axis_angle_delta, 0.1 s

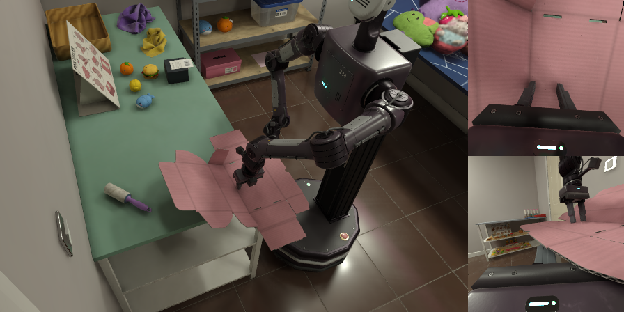R 285 -68 767, 42 90 14, 90 -43 0, 0. L 474 33 797, 0 -22 -98, -100 -2 0, 43. Base. Camera 925 847 2015, -29 -60 -75, -92 39 4

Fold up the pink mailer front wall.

right position: 0.2 -0.1 3.2; rotation: -0.79 0.40 -0.46 8.8; gripper: 0.0
left position: -0.3 0.2 -1.2; rotation: 0.66 0.66 0.36 0.4; gripper: 4.4
base: 0.0 0.0 0.0
